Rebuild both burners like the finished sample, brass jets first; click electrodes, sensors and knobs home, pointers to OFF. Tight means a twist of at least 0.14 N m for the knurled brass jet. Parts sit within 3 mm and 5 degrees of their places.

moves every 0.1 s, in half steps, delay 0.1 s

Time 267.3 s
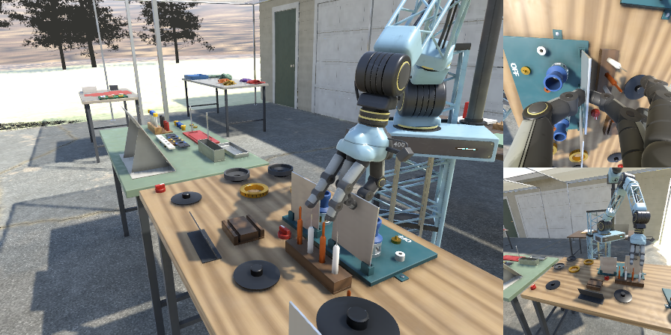C519 R557582424488599498412488454000t500487673i530594677m500507674r470601675e632445489

R501504498
R499506502
R498508506496500499500
R496508505
R495508507497500497500
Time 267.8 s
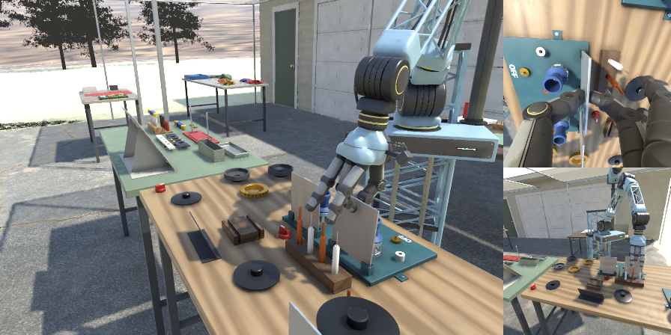C519 R556584424488599497412488454000t500487673i530594677m500507674r470601675e631445489

R498508506497500497500
R496508505496500499500
R497508503496500499500
R499510502
R499510502
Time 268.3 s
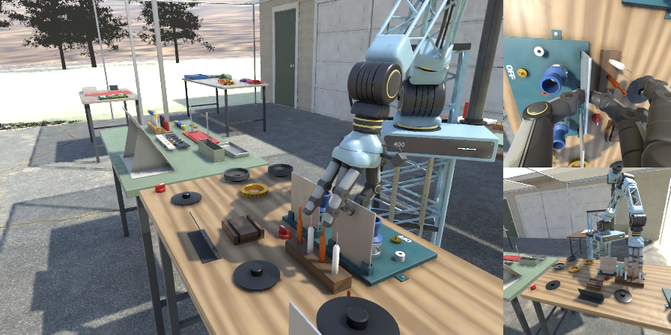C519 R556587425490599494412489454000t500487673i530594677m500507674r470601675e629445490

R500508500
R500498500
R500498500
hold
hold
hold
